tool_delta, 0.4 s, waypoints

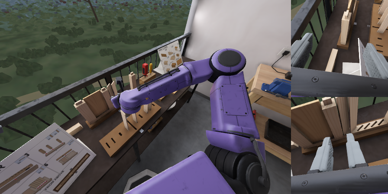R -163 402 371, -52 57 63, 77 0 64, 28. L -538 305 166, 43 49 76, 82 15 -56, 94. Base. Camera 1483, 0 73 68, 100 0 0

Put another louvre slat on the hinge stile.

R451480456512500492500 L500500500500500500500 B500500500
